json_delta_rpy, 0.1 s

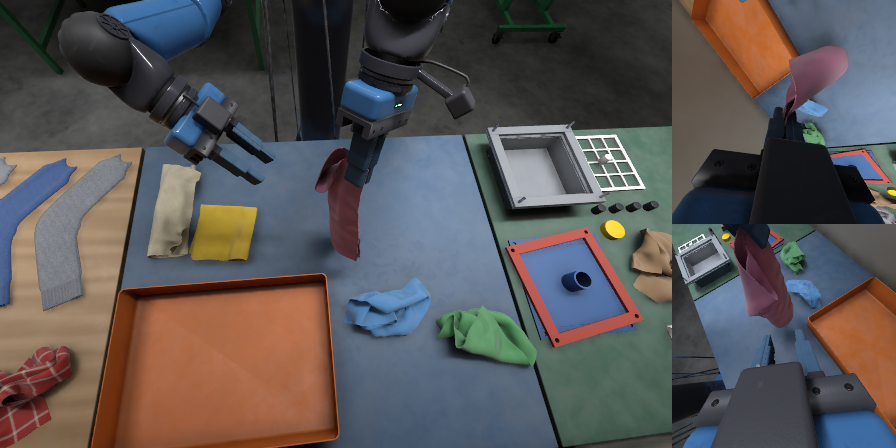R 473 -88 298, 24 71 -66, 95 -32 0, 32. L 508 62 340, 44 -15 -89, -64 64 -42, 6. Base. Camera 738 10 704, -39 5 -92, 0 100 6

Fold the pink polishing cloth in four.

{"right": {"position": {"x": 0.4, "y": 1.5, "z": -0.2}, "rotation": {"roll": 0.5, "pitch": 0.1, "yaw": 1.2}}, "left": {"position": {"x": 0.4, "y": -1.0, "z": -0.7}, "rotation": {"roll": 0.0, "pitch": 0.0, "yaw": -1.8}, "grip": 0.06}}
